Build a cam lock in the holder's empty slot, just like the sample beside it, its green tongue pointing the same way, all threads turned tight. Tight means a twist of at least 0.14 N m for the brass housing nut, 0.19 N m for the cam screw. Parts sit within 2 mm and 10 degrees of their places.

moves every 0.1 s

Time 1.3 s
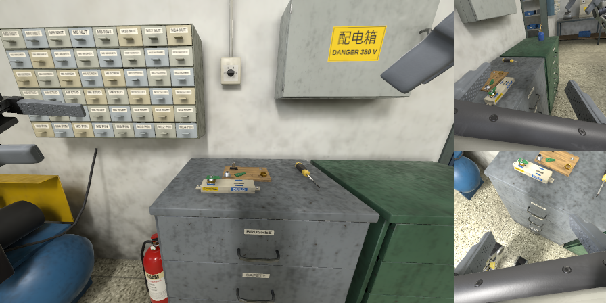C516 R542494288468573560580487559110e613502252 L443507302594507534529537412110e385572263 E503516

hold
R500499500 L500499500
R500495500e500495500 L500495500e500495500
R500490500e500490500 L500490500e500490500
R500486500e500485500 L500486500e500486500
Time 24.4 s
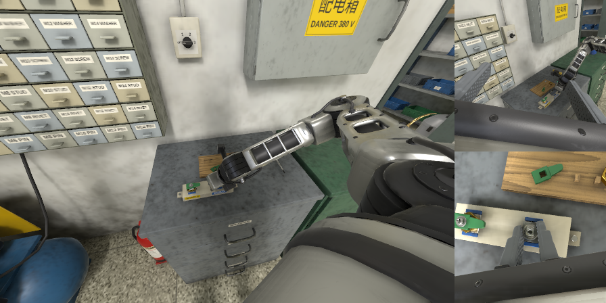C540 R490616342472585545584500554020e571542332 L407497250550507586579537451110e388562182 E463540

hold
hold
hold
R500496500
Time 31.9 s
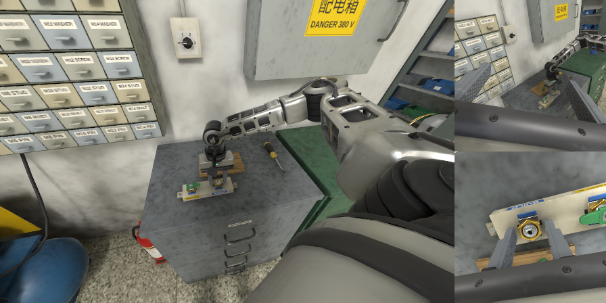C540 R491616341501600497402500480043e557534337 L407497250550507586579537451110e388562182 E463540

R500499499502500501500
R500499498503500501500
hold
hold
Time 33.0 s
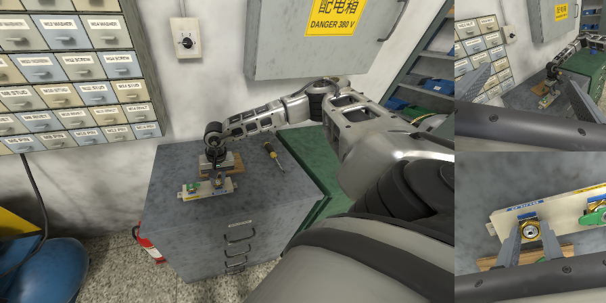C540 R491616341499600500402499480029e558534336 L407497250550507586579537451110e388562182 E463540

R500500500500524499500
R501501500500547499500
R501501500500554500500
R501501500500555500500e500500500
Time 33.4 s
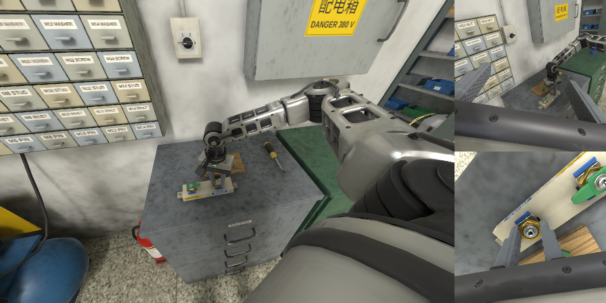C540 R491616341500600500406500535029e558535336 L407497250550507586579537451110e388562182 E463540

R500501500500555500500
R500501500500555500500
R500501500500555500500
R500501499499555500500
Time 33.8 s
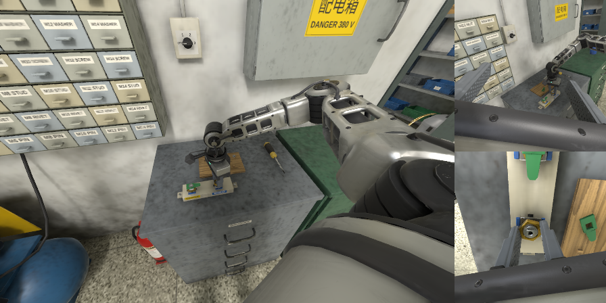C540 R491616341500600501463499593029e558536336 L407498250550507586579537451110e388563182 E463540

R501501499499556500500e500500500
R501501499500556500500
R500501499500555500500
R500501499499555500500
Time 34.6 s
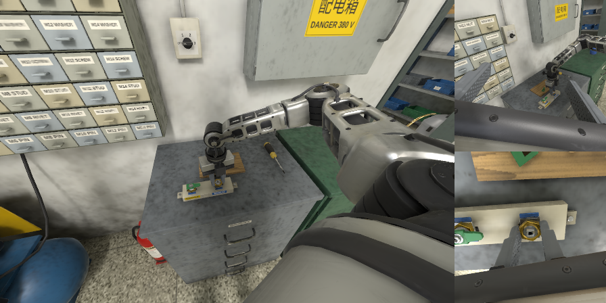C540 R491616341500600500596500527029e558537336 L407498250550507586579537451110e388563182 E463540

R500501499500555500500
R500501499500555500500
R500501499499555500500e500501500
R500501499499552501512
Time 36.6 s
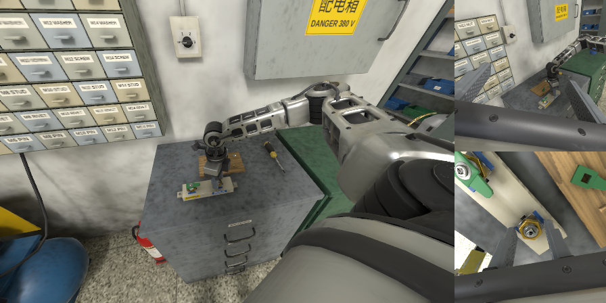C540 R491616341500600500519500598041e558536336 L407497250550507586579537451110e388562182 E463540

R500500500500445500500
R500501500500445500500e498497501
R500500500500445501500
R500499500500445500500
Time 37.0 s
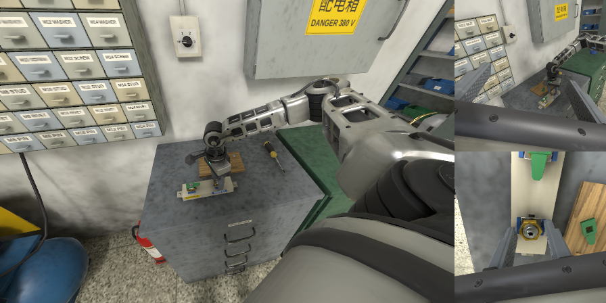C540 R491615341500600500440500580041e558534336 L407496250550507586579537451110e387561182 E463540

R500499500500445500500
R500500500500445500500e499498500
R500501500500445500500
R500501500500448500500
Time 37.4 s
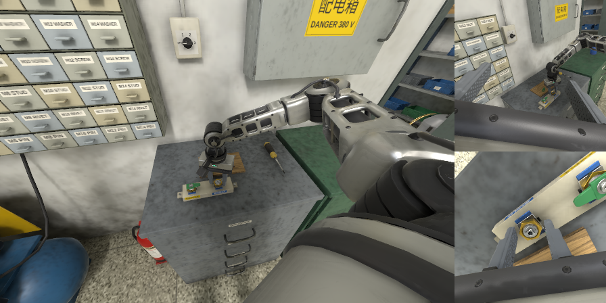C540 R491616341500600500400500509041e558535336 L407497250550507586579537451110e388563182 E463540

R500501500500468500500
R500499500500489500500
hold
R500500500500500500460
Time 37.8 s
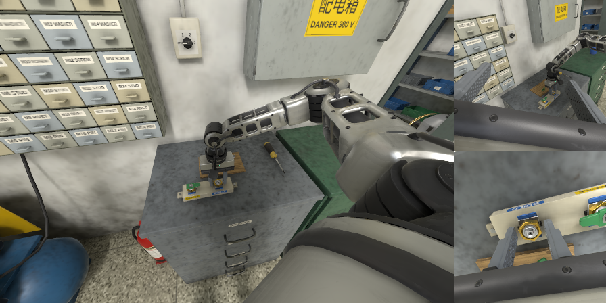C540 R491616341500600500402500480041e558535336 L407497250550507586579537451110e388563182 E463540

hold
hold
hold
hold
hold
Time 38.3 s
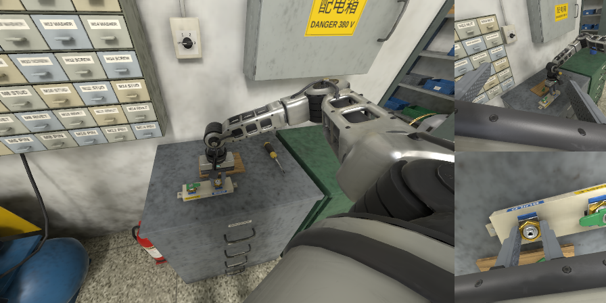C540 R491616341500600500402500480029e558535336 L407497250550507586579537451110e388562182 E463540

R500500500500524500500e500498500
R500500500500547500500
R500500500500554500500
R500500500500555500500e501501500
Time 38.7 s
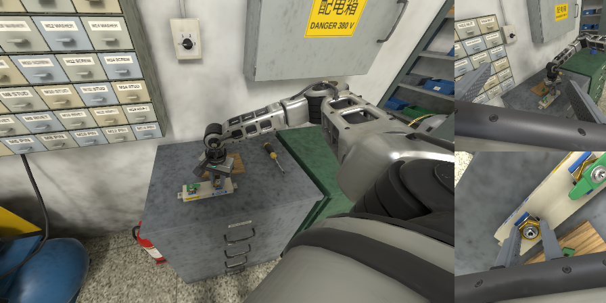C540 R491617341500600500410500544029e558536336 L407498250550507586579537451110e388563182 E463540

R500500500500555500500
R500500500500555500500
R500500500500555500500
R501500500499555500500e500500500
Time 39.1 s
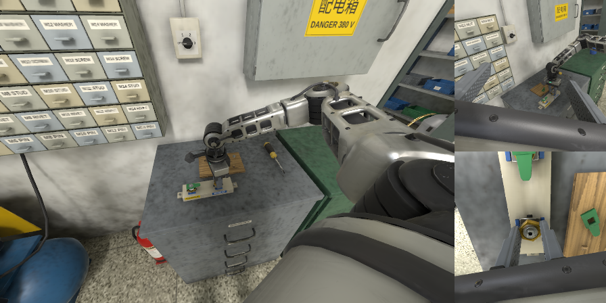C540 R491617341500600500473500596029e558536336 L407498250550507586579537451110e388563182 E463540

R501500499499556500500
R500500499500556500500
R500500499500555500500
R500500499500555500500e500501500
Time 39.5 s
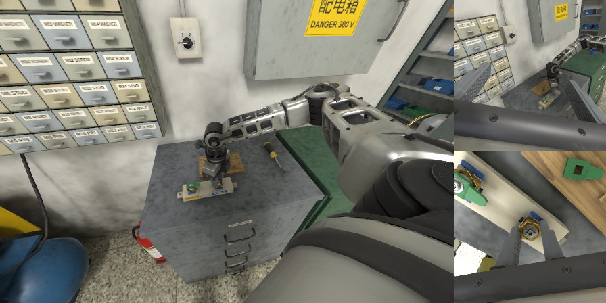C540 R491616341500600500554500584029e558537336 L407497250550507586579537451110e388562182 E463540

R501500499499555500500
R500500499499555500500
R500500499499555500500
R500500499500555500500e500500500
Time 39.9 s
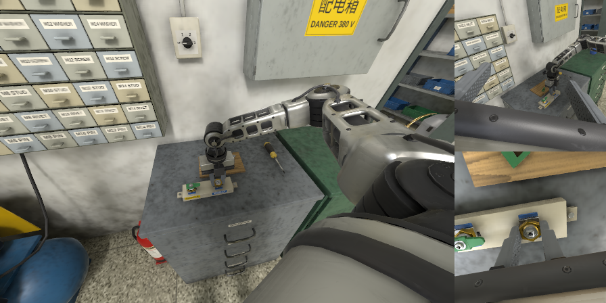C540 R491616341499600500599500517029e559538336 L407497250550507586579537451110e388562182 E463540

R500500498500555500500
R500500498499555500500
R500500499499555500500
R500500499499552500512
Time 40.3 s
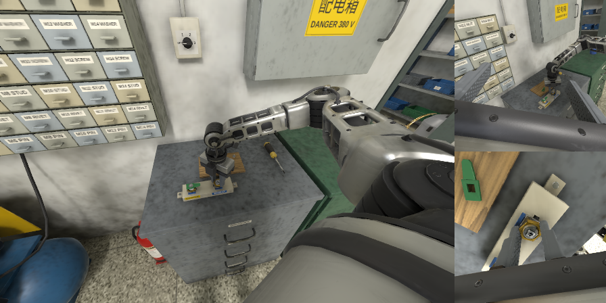C540 R491617341500600501579501439029e559538336 L407497250550507586579537451110e388562182 E463540

R500500499499532500500e500500500
R500500499500511500500
R499500500500502500500
R500500500500496500500
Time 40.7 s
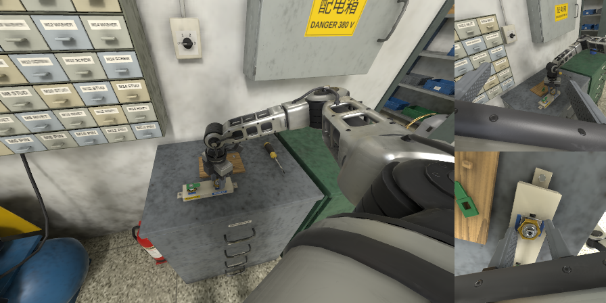C540 R491617341500600500566500425041e559539336 L407498250550507586579537451110e388563182 E463540

R500500500500476500500
R500500500500456500500
R500500500500447500500
R500500501500445500500e498495501
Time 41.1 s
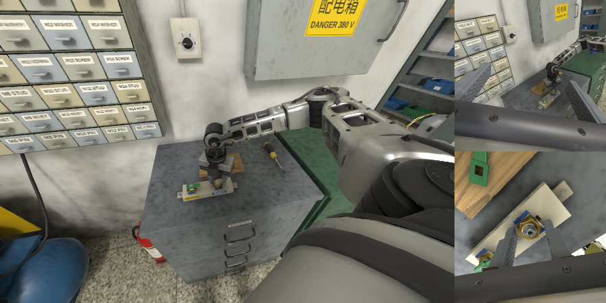C540 R491617341500600500598500481041e559539336 L407498250550507586579537451110e388563182 E463540

R500500501500445500500
R500500500500445500500
R500500500500445500500
R500500500500445500500
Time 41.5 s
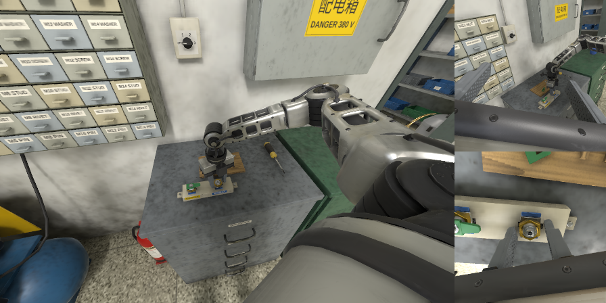C540 R491617341500600500580500560041e558537336 L407497250550507586579537451110e388562182 E463540

R500500500500445501500e500496500
R500500500500445501500
R500500500500445500500
R500501500500444500500
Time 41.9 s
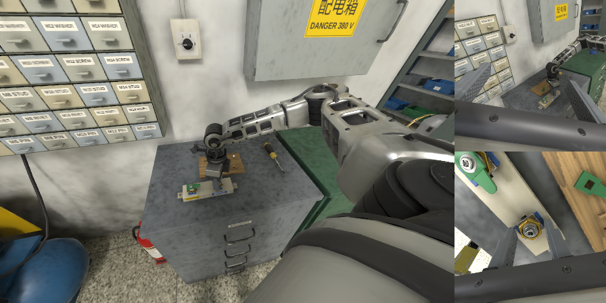C540 R491617341500600500509500600041e558537336 L407498250550507586579537451110e388563182 E463540

R500500500500444500500e498495501
R500500500500445500500
R499499500500445500500
R500499500500445500500
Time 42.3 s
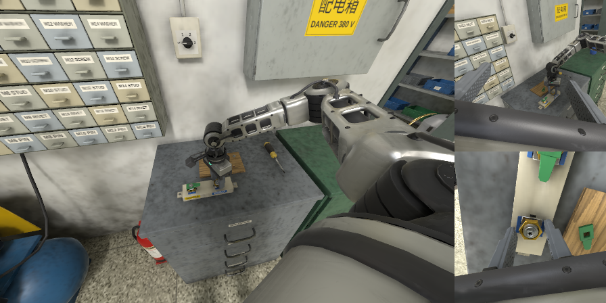C540 R491616341500600500432500573041e557535336 L407497249550507586579537451110e388562182 E463540

R500500500500445500500
R500500500500445500500
R500500500500445501500e500497500
R500500500500449501500
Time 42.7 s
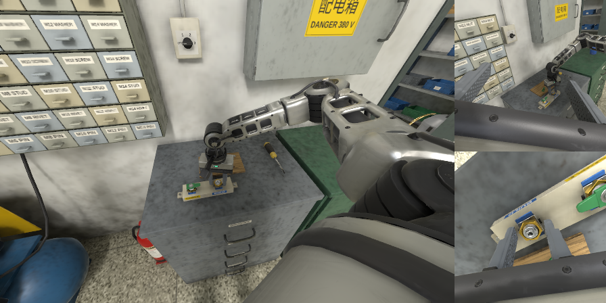C540 R491617341499600500400499499041e558535336 L407498250550507586579537451110e388563182 E463540

R500500500500468500500
hold
hold
R500500500500500500460
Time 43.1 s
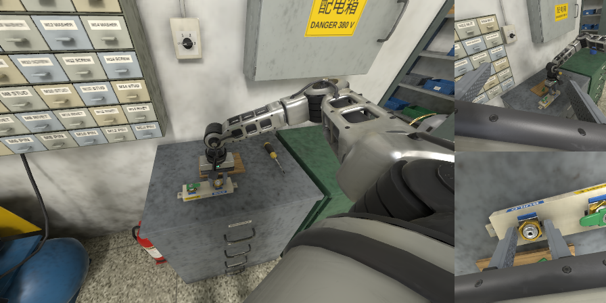C540 R491617341500600500402500481041e557535336 L407498250550507586579537451110e388563182 E463540

hold
hold
hold
hold
hold
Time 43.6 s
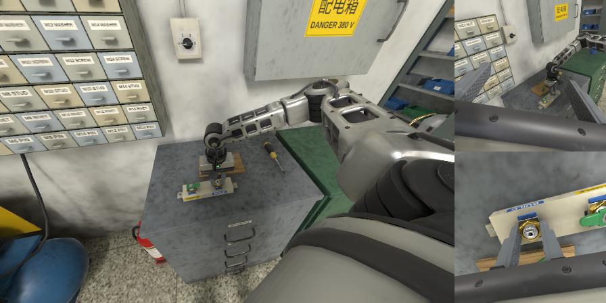C540 R491617341500600500402500481029e557535336 L407498250550507586579537451110e388563182 E463540

R500500500500523500500
R500500500500546500500
R500500500500555500500e501500500
R501500500500555500500
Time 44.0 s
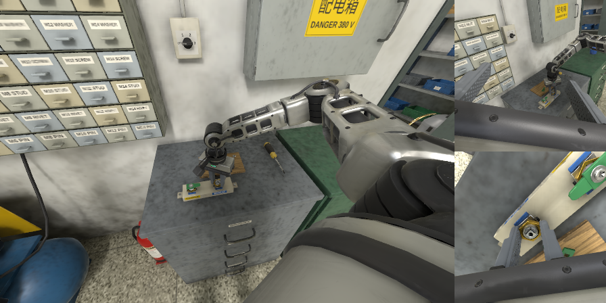C540 R491617341499600500411499545029e558535336 L407498250550507586579537451110e388562182 E463540

R500500500500555499500
R500500500500555500500
R500500500500555500500e501499500
R500500500500555500500
